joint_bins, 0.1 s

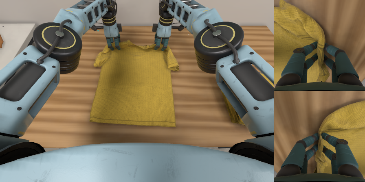R joints 89 -4 -119 15 -59 83 16, 633 -120 32, -4 4 -100, -100 0 4, 0, tips 18 -3 132, 19 11 132, -19 6 132, -19 -8 132. L joints 89 -5 -119 14 -59 83 17, 633 116 33, -4 -4 -100, 100 0 -4, 0, tips 19 8 131, 19 -8 133, -19 -7 132, -19 8 132. Torso joints 614. Base. Head 0 62. Camera 120 0 495, 47 0 -88, 0 -100 0

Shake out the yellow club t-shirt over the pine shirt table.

128 127 128 126 128 129 127 0 128 118 135 128 139 138 128 140 139 128 117 139 128 128 128 129 128 128 128 0 128 138 134 128 115 139 128 116 138 128 140 138 128 128 128 128 128 128
